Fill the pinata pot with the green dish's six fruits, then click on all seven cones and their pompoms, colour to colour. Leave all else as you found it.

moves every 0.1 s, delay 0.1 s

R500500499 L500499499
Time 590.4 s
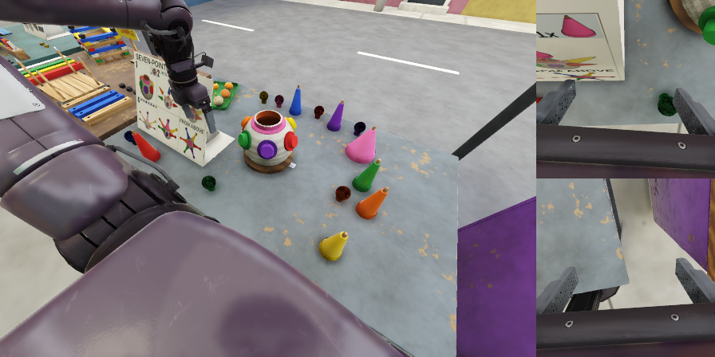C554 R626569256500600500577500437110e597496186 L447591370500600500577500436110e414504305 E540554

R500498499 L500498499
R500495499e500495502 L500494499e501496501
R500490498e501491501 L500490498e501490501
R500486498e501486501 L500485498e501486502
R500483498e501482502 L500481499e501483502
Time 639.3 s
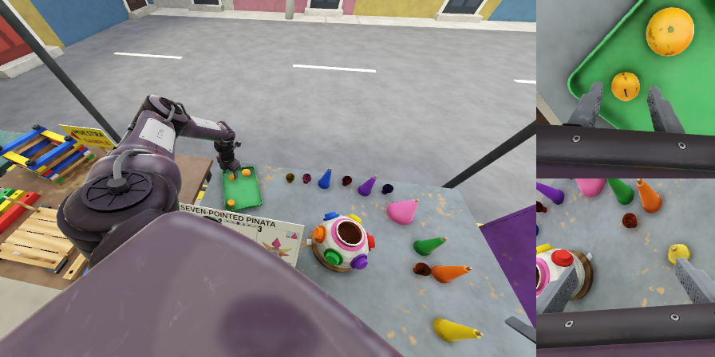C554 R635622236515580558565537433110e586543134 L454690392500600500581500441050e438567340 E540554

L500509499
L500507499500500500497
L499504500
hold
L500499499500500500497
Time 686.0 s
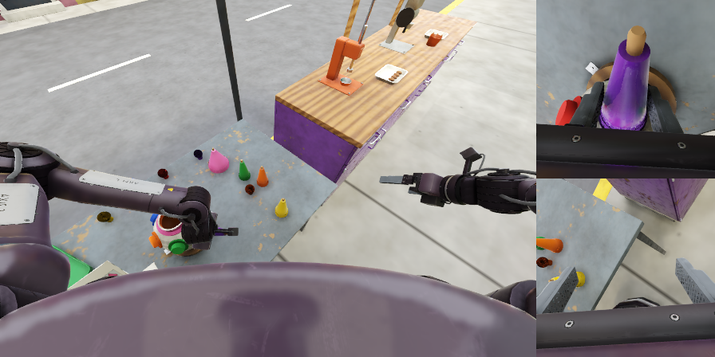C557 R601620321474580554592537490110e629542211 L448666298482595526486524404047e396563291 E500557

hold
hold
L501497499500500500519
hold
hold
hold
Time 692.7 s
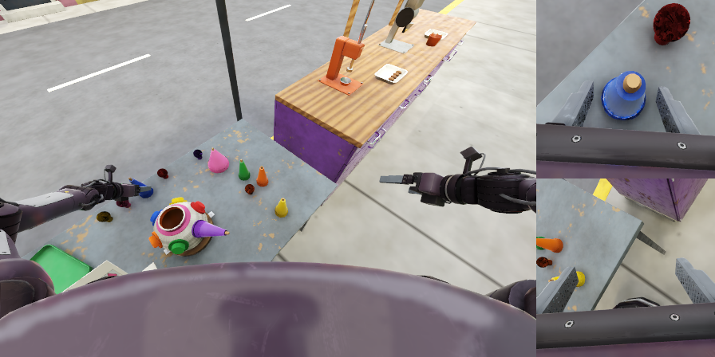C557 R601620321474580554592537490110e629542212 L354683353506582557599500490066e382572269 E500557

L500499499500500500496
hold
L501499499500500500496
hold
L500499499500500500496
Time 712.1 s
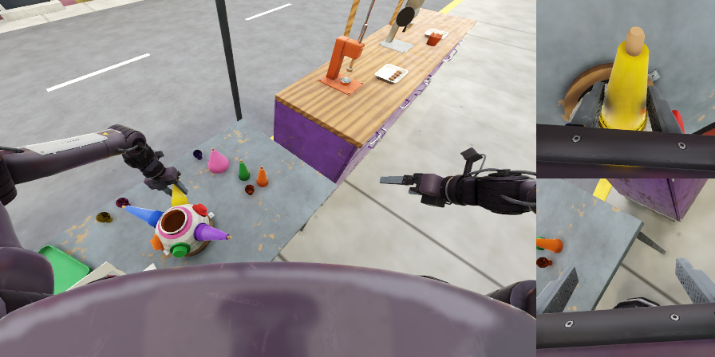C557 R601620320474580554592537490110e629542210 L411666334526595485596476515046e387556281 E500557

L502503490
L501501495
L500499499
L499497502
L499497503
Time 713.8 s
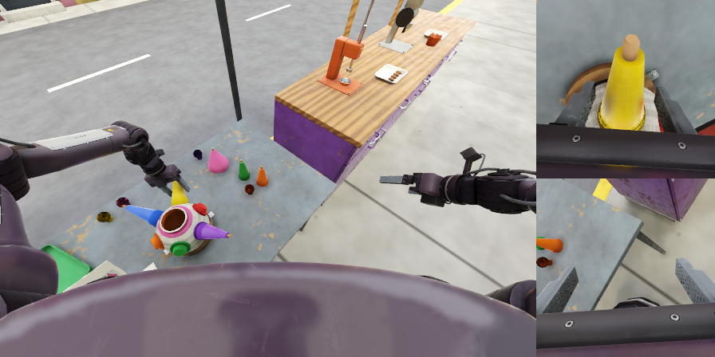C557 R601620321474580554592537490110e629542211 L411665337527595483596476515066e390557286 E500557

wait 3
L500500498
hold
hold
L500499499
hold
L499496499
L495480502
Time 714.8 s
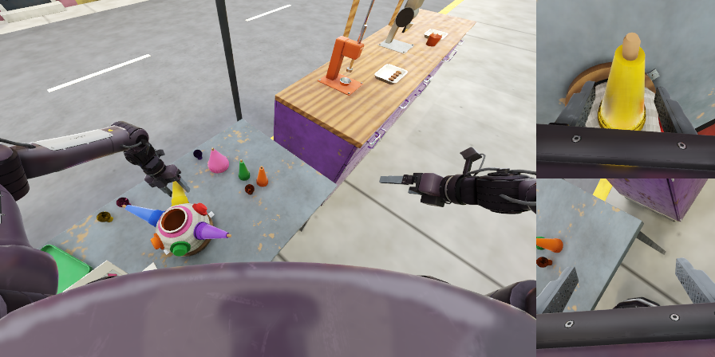C557 R601620321474580554592537490110e629542211 L411665336527595482596476515066e390557286 E500557

L493464507501500500500
L506460512507502500500e491479492
L524466515513505499508
L538478517515505499500
L547491518514505499500
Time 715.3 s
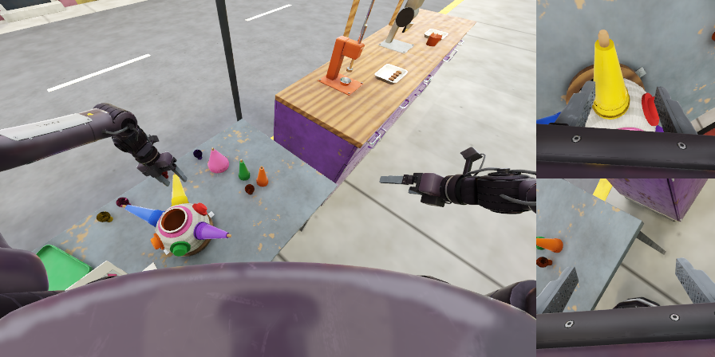C557 R601620321474580554592537490110e629542211 L416648343527596494596474507066e385549280 E500557

L549505518514506500500
L546516517515506500500
L536526513515505500500e506512506
L524532508514504500500e506515507
L512531504512503500500e503515502
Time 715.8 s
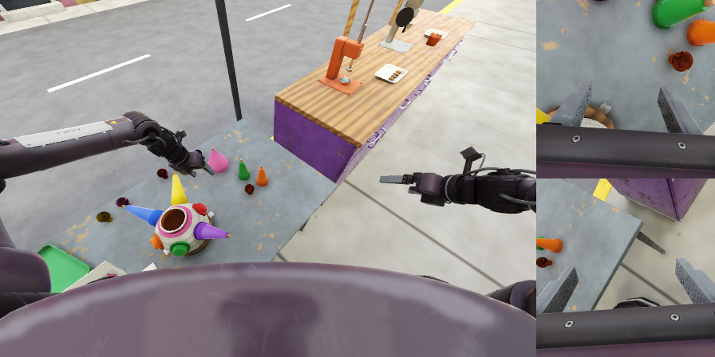C557 R601620321474580554592537490110e628542211 L439656352527595517596475490074e387554283 E500557

L505527501509503500500
L500515500505502500500
L499505499502500500500
hold
hold
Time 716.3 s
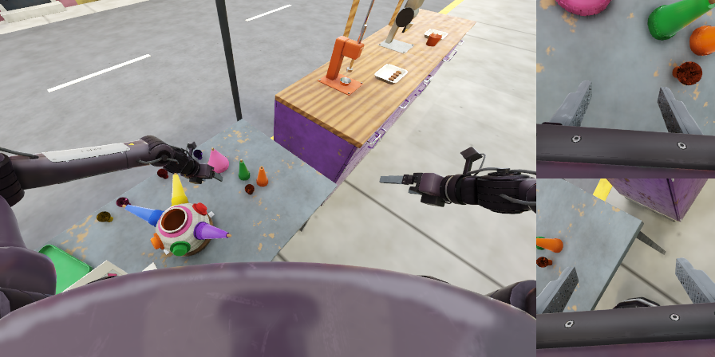C557 R601620321474580554592537490110e629542211 L442665353527592527596476485074e388558283 E500557

B499499500
B494492500
L499499499 B485481501
B477471502
B475468502
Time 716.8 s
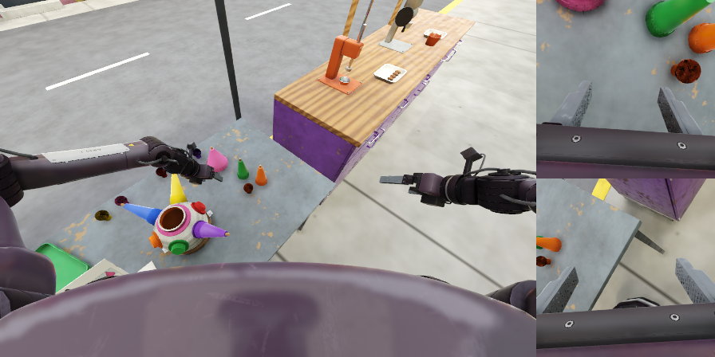C558 R602620320474580554593536490110e633542207 L443666352528592526596476485074e392558279 E500557

B479474501
B489487500
hold
hold
hold
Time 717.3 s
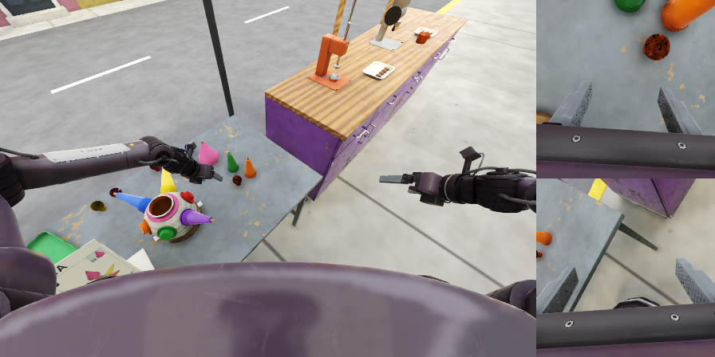C557 R599620322473580554592537491110e627543214 L440665354527592527596477485074e385558285 E500557

hold
hold
hold
hold
hold
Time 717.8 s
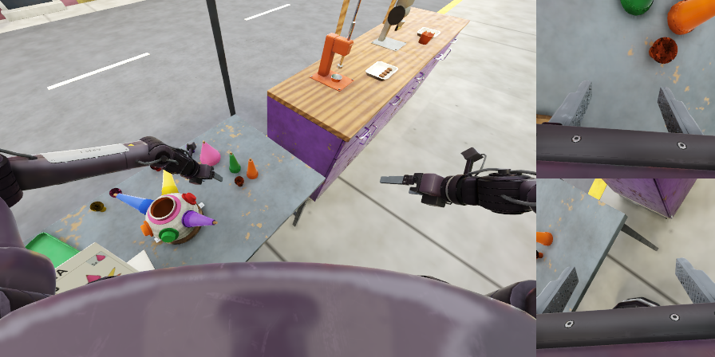C557 R601620321474580555592537490110e628542212 L442665353527592527596476485074e387558284 E500557

hold
L517503505508503501500
L539505509516505502500
L549507511520506503500
L550509514521506503500e522518518
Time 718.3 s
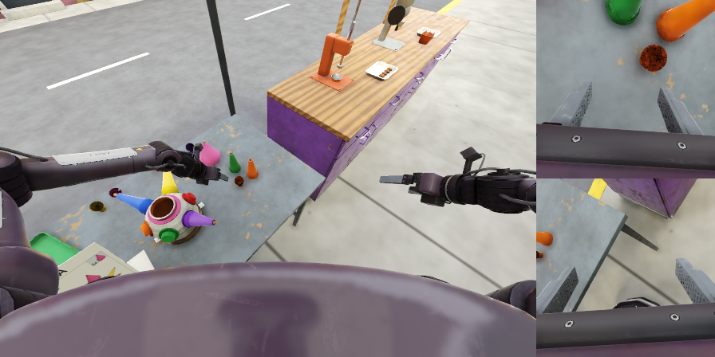C557 R601620321474580554592537490110e629542211 L453667356527588539595481477074e392563286 E500557

L546511517520506503500e527520520
L539511519518505504500e528521518
L528511518515504503500e526519515
L518510517512503502500
L508506510507501502500
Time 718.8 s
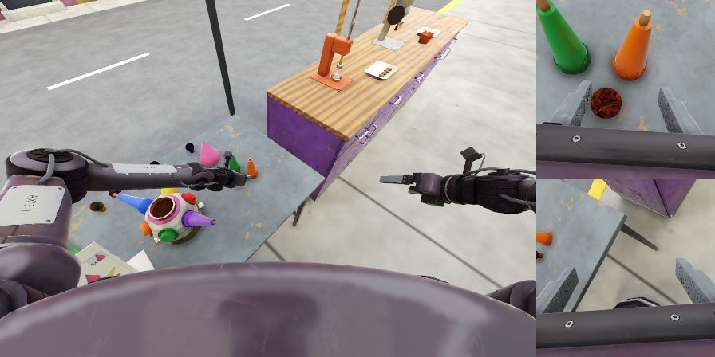C557 R601620321474580554592537490110e628542211 L473673366526573563593497464074e404572295 E500557

L502501502
L499499499501500500500
hold
hold
L505508509
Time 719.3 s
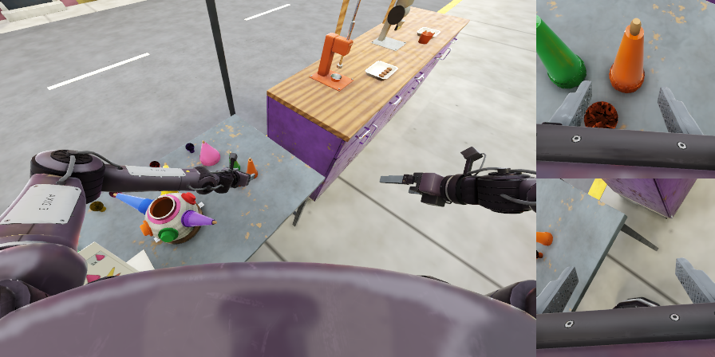C557 R601620321474580554592537490110e628542211 L475674368526571566593500464074e406573295 E500557

L511516519
L512517522
L508514520
R499499498 L505511515
L504509511
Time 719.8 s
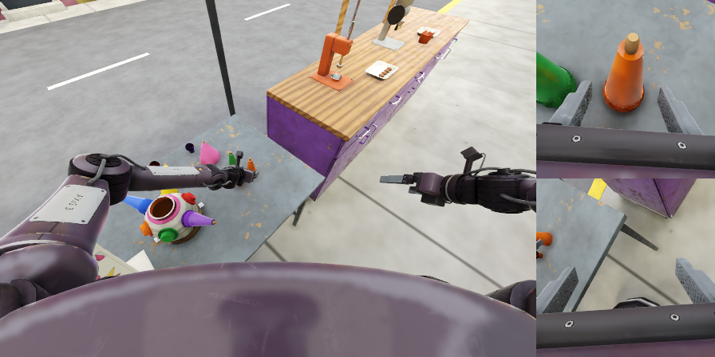C557 R601620321474580554592537490110e628542211 L480682378526571566593500463074e417581298 E500557

L503506509e517506503
L502505507500500500496e514504503
L501502504e508503501
Le503502500
hold
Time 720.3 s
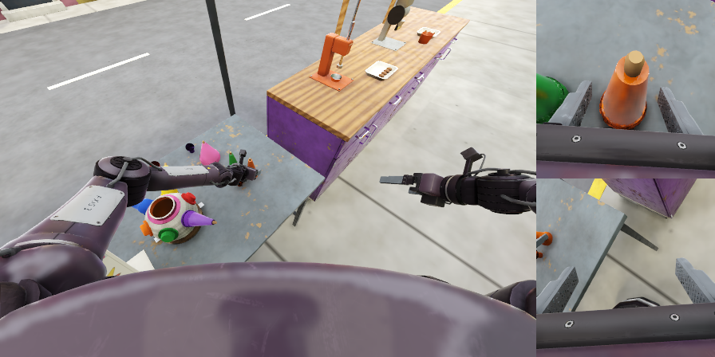C557 R601620321474580554592537490110e628542211 L481686382526571565593500463074e422583299 E500557

L498499499501500500496
L499499499
L499500499500500499496
hold
L499499499500500500496
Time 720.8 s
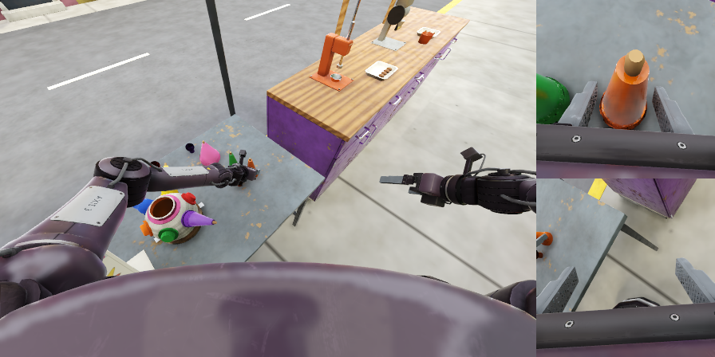C557 R601620321474580554592537490110e628542211 L481686383526571566593499463062e422583299 E500557

hold
L499499499500500500496
L499499499
L499499499500500500496
hold
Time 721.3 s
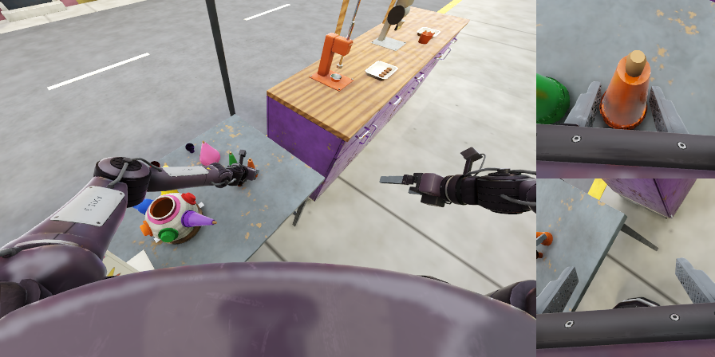C557 R601620321474580554592537490110e628542211 L481686383526571566593500463050e422583299 E500557

L499499499500500500496
hold
L500499499500500500496
hold
hold
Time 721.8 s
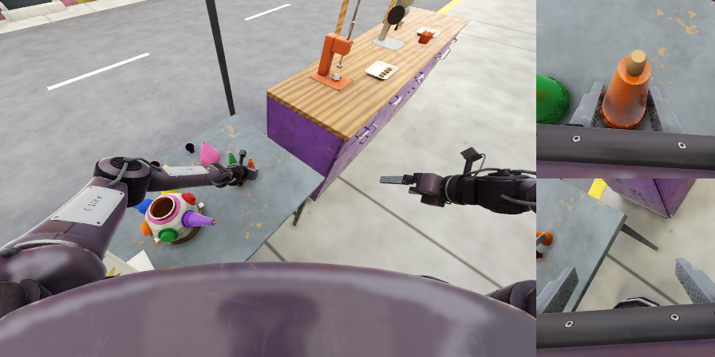C557 R601620321474580554592537490110e628542211 L482686383526571565593500463047e422583299 E500557

hold
L502480501501500500506
L508464505e493479507
L520472515
L531492521499500500500
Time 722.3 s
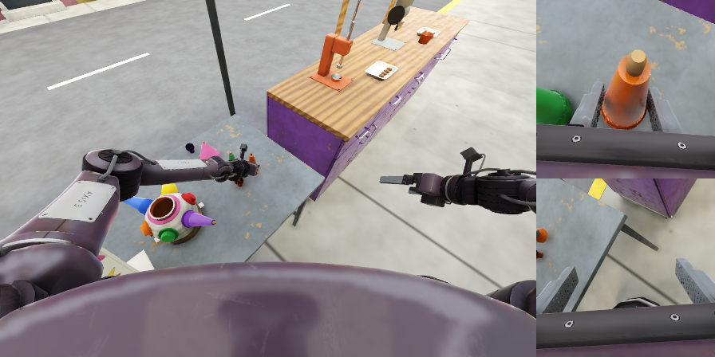C557 R601620321474580554592537490110e629542211 L486676386526570566593500463047e423578302 E500557

L531505520
L523509515
L511506506
hold
hold
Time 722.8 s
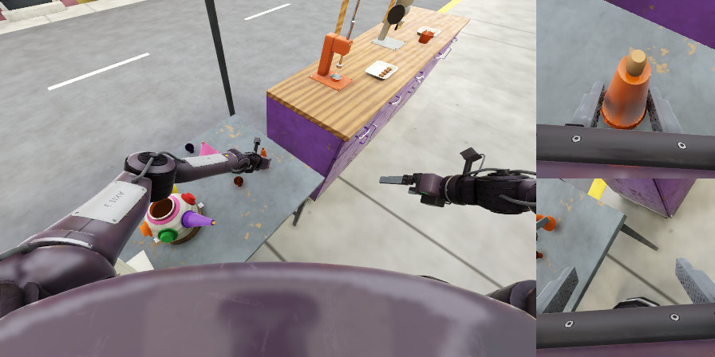C557 R600621321474580554592537490110e627542211 L496679393526571565593500463047e436583303 E500557

L498499499
hold
hold
L499505499
L498510499
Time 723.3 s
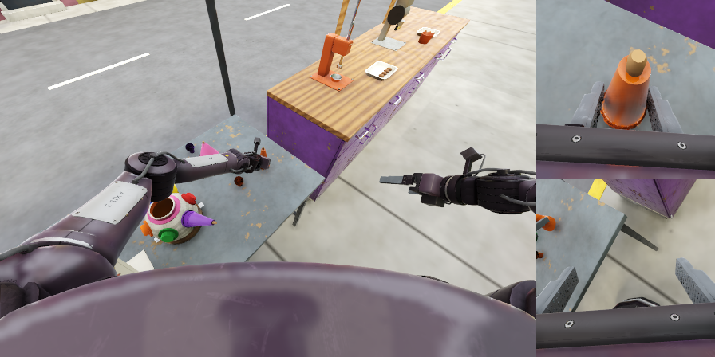C557 R601621321474580554592537490110e628542211 L496680393526571565593500463047e437584302 E500557

L499510498
L499509498
L499507499
L499506499
L499505499
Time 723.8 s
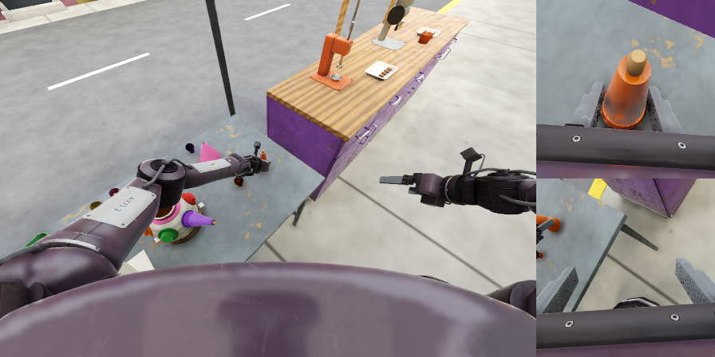C557 R601620321474580554592537490110e628542211 L496686393526571565593500463047e441588301 E500557

L499503499
hold
L499501498
hold
hold
L499501498500500500519
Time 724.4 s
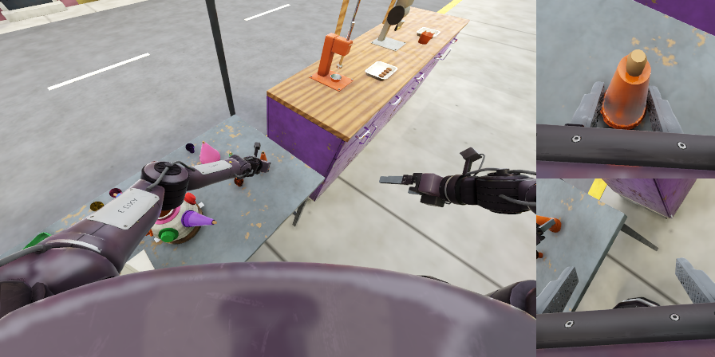C557 R601620321474580554592537490110e628542212 L496686394526571566593500463047e442589301 E500557

hold
hold
hold
hold
hold
hold
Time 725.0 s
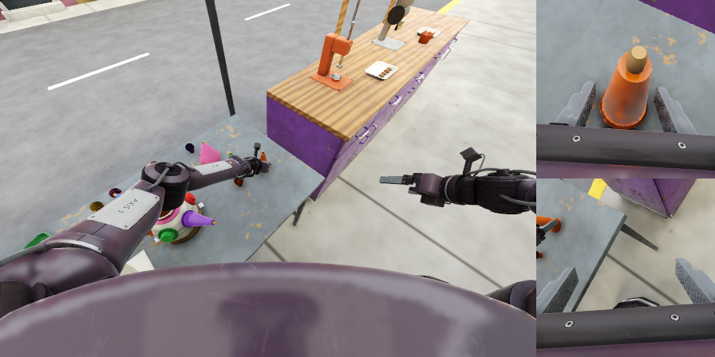C557 R601620321474580554592537490110e628542211 L496687393526571566593500463066e442589300 E500557

hold
hold
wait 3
L499498498
hold
hold
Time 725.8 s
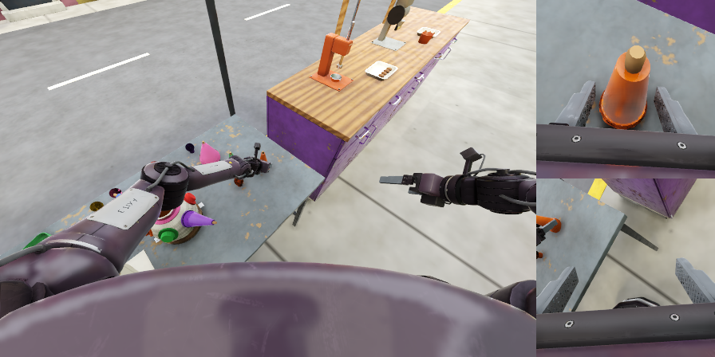C557 R601620321474580554592537490110e628542211 L496687393526571566593500463066e442589300 E500557

hold
L495488489e482487506
L490476478
L485470471502497500508
L482469464505491499500
L480470459507487498500e460487492
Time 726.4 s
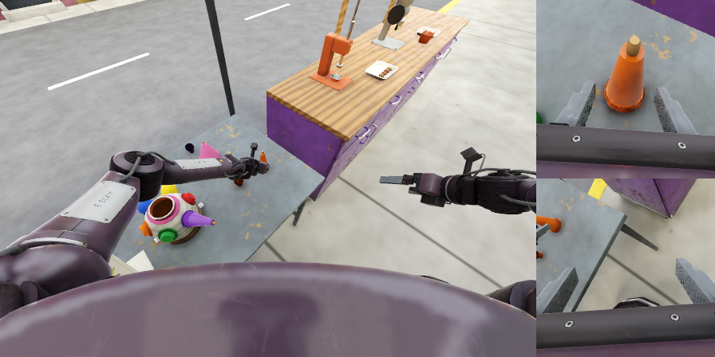C557 R601620321474580554592537490110e628542211 L492676383524569568594500467066e422579301 E500557

L480474459508487498500e469490491
L482479464508489498500e478494492
L484485470507491498500
L487490478505493499500
hold
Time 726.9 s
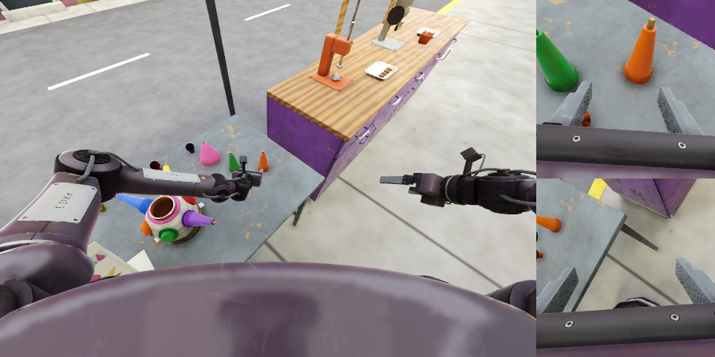C557 R601620321474580554592537490110e628542212 L483665366512560579599500486074e411576298 E500557

L498499497
L499500499501500500500
hold
hold
B502497500
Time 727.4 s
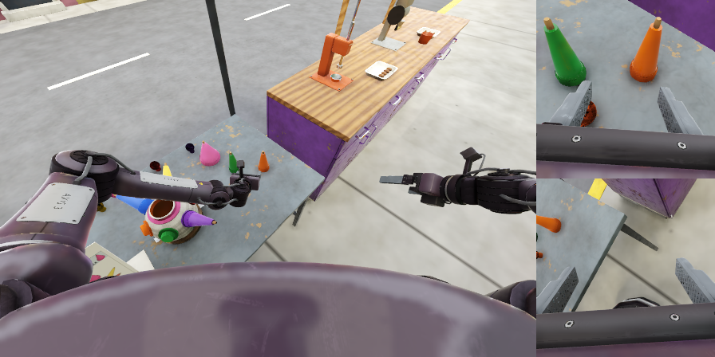C557 R601620321474580554592537490110e628542211 L482665363509558581599500489074e410576297 E500557

B511489500
B522479500
B528474500
B525475500
B517484500
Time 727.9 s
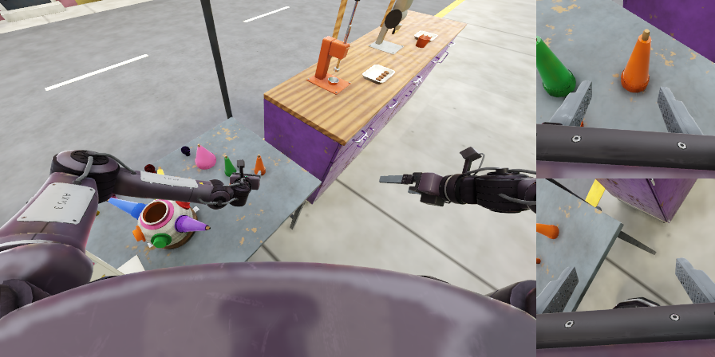C557 R601620322474580554592537490110e630542214 L482665364509557581599500489074e412576299 E500557

hold
hold
hold
hold
hold
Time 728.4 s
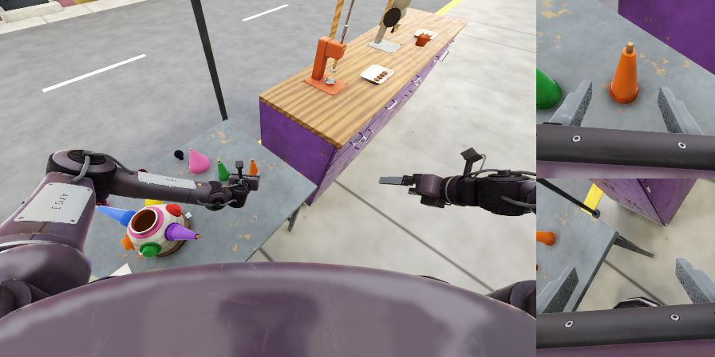C557 R600619320474580555593537491110e629542211 L481664363509557582599500489074e410575298 E500557

hold
hold
hold
hold
hold
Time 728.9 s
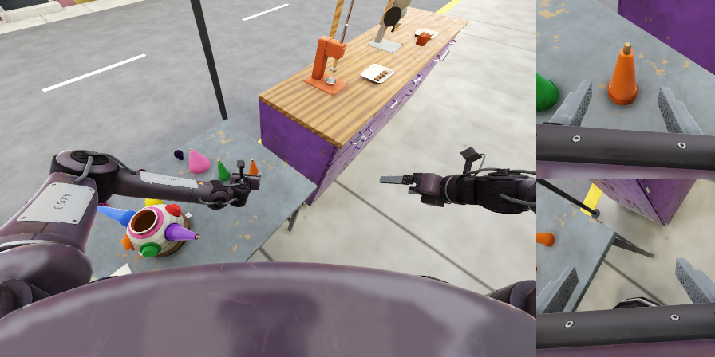C557 R600621321474580554592537490110e628542211 L481665363509558581599500489074e409575297 E500557

L499514496
L500528494
L501529497
L501521503e514511502
L499511502
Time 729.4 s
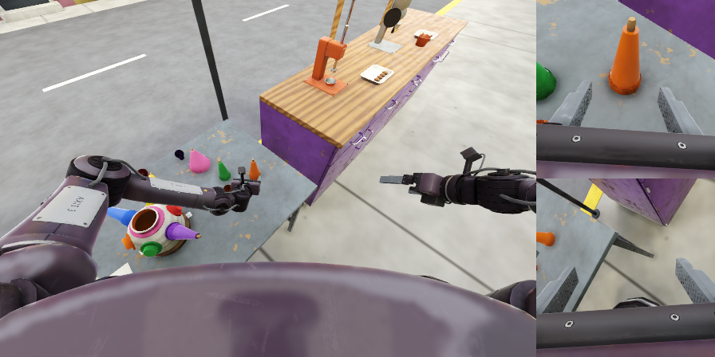C557 R601620321474580554592537490110e628542211 L482675362509557581599500489074e415581297 E500557

hold
hold
hold
hold
hold
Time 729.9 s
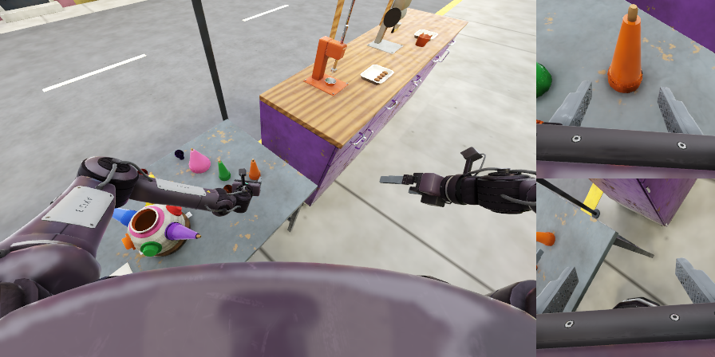C557 R601620321474580554592537490110e628542211 L482676363509557581599500489074e416581298 E500557

L499500500
hold
L499500499
hold
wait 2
L501505513
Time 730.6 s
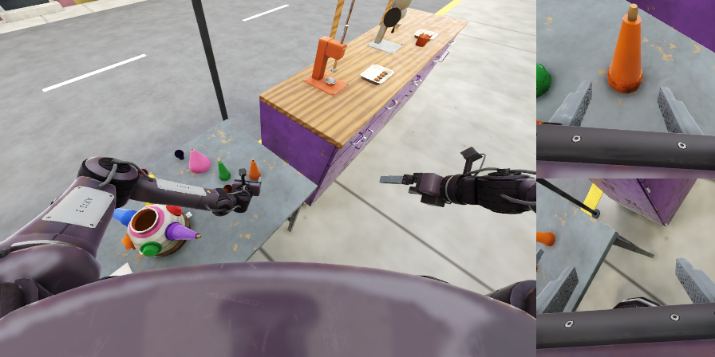C557 R601620321474580554592537490110e628542211 L482677363509557581599500489074e416582298 E500557

L503511527
L503512530
L503511526e520509502
L502509521e519507502
L501507516e516507501
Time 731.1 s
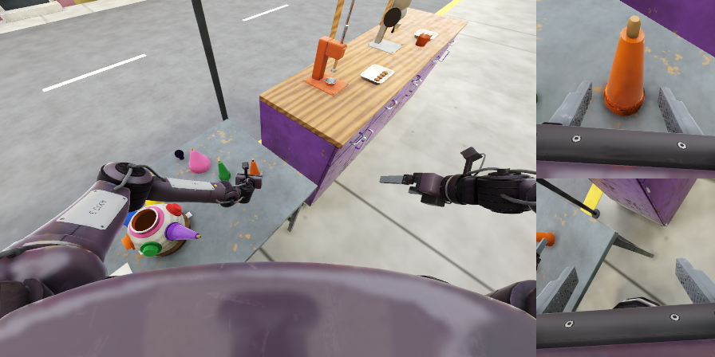C557 R601620321474580554592537490110e628542211 L484683376509557581599500489074e425587298 E500557

L500505512
L500503509501500499496
L499502504
L499500500500500500500
L499499499500500500496
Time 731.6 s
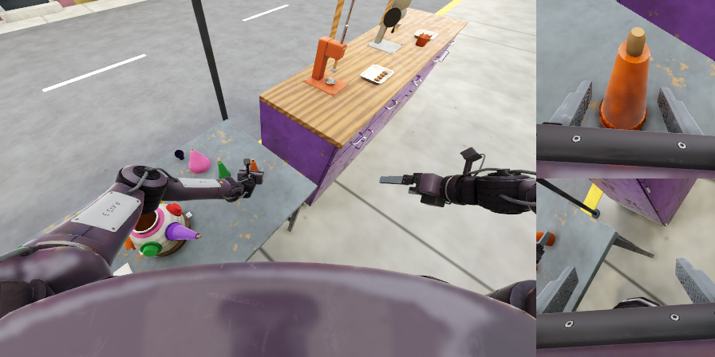C557 R601620321474580554592537490110e628542211 L484686382509557582599500489070e429589298 E500557

hold
L499499499500500500496
hold
L499499499500500500496
L499499499
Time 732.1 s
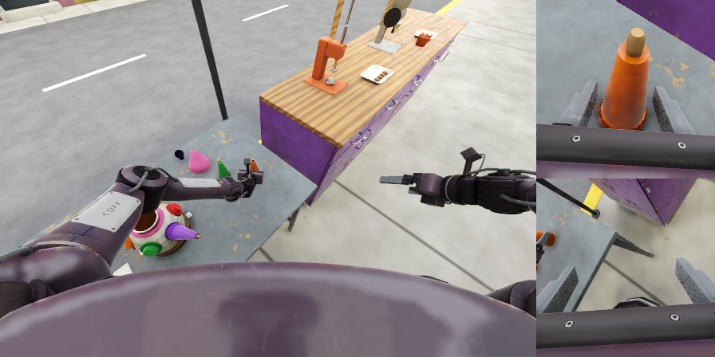C557 R601620321474580554592537490110e628542211 L484685382509557582599500489062e429589298 E500557

L499499499500500500496
hold
L499499499500500500496
hold
L499499499500500500496
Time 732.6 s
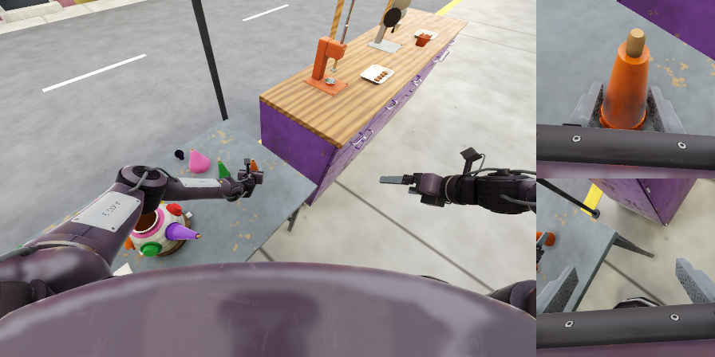C557 R601620321474580554592537490110e628542211 L484685382509557581599500489050e429589298 E500557

hold
L499499499500500500496
hold
L499499499500500500496
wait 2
L499478499
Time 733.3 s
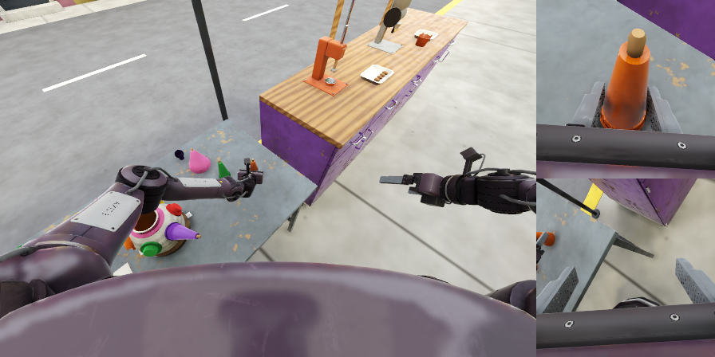C557 R601620321474580554592537490110e628542211 L484685382509557581599500489046e429589298 E500557

L499457499e477475507
L499446500e474470507
L500444499e475472504
L500442500e476474501
L500442500e478478498
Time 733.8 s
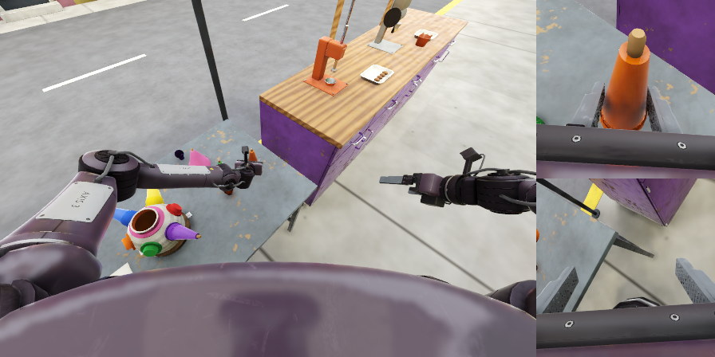C557 R601620321474580554592537490110e628542211 L484661382509558581599500489046e414574300 E500557

L500443500e481480497
L499443500e484481497
L499446499e487484497
L499451499e490487498
L499460499
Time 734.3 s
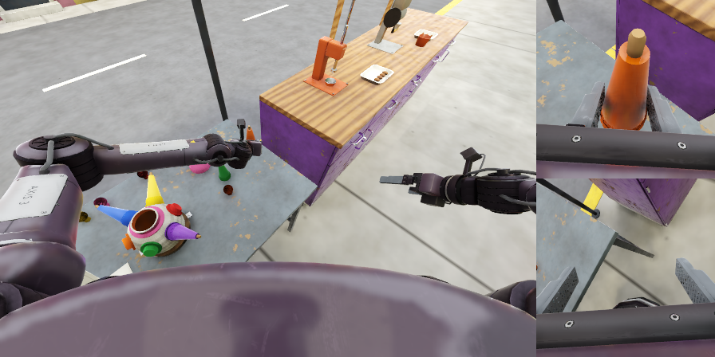C557 R601620321474580554592537490110e628542211 L484631382509557581599500489046e405565298 E500557

L499468500
L499482500
hold
hold
hold
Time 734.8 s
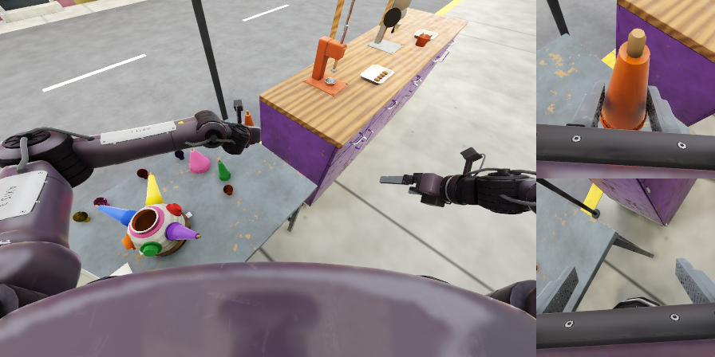C557 R601620321474580554592537490110e628542211 L484620382509557581599500489046e404563298 E500557

B498508500
B493522500
B488536501
L491498496501500499500 B485546502
B484552502
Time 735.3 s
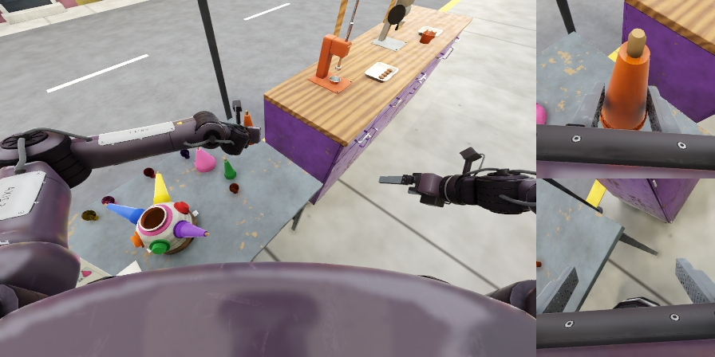C557 R599620320473580554592537490110e626542210 L482620381509557581599500489046e401563296 E500557

B483552501
B485547501
B488537501
B492524500
R505502500
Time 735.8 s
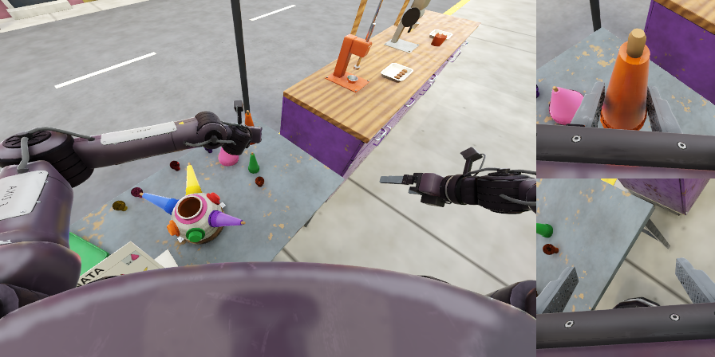C557 R602620321474580554593536490110e632542212 L485620382510557582599500489046e408563299 E500557

hold
hold
hold
hold
hold
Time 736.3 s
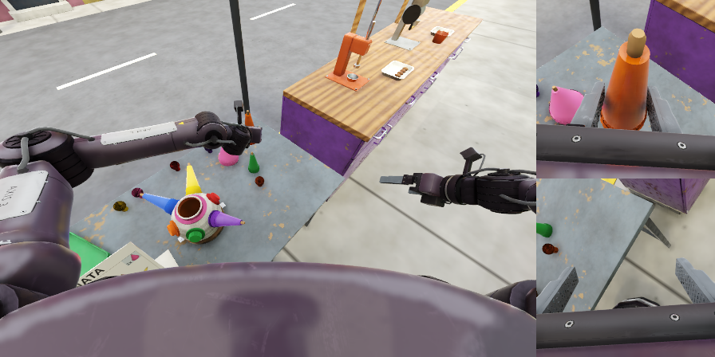C557 R600621321473580554592537490110e627542211 L484620382509557582599500489046e403563297 E500557

hold
hold
hold
L494494491497509507500
L486490482494518515500
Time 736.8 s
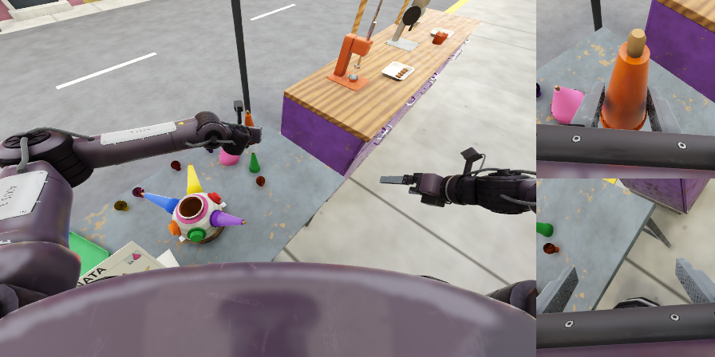C557 R601621321474580554592537490110e628542211 L483620380511559580599504483046e402562296 E500557

L480492476493523517500
L478498472493526517500
L477501472494527517500e478482481
L478502473495528516500
L479504473496529514500
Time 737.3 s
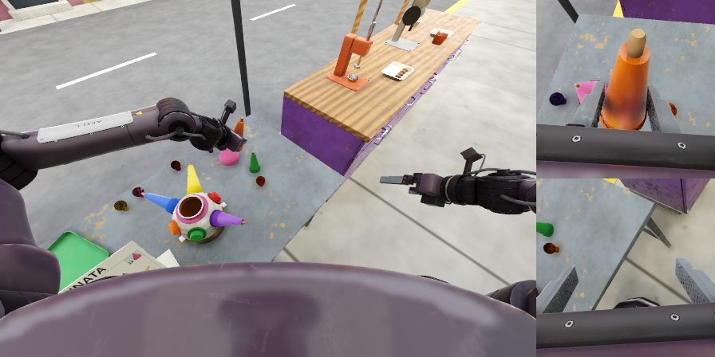C557 R601620321474580554592537490110e629542211 L473618367525573564573529438046e390553287 E500557

R499499499 L479505472497529512500
L478504471498530511500
L477505471499530510500
L477506472501531508500
L478506472502531506500
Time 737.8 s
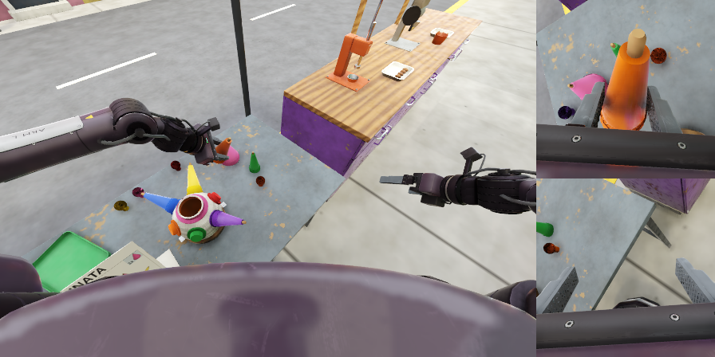C557 R601620321474580554592537490110e628542211 L461621352540581543521537410046e379550272 E500557

L478506472503531505500e488496477
L478506472504531504500
L478506473504532502500
L478507472505532501500
L478507472507531499500
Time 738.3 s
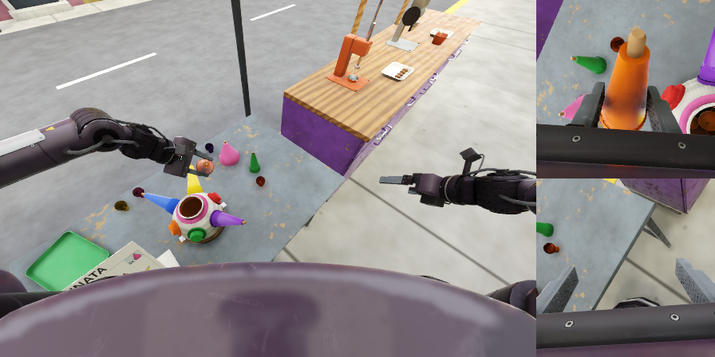C557 R601621321474580554592537490110e629542212 L449625337555581520465544418046e374550259 E500557

L478507472508531498500
L478508472508531496500
L478508473509530494500
L478508473510529493500
L479508473511529492500
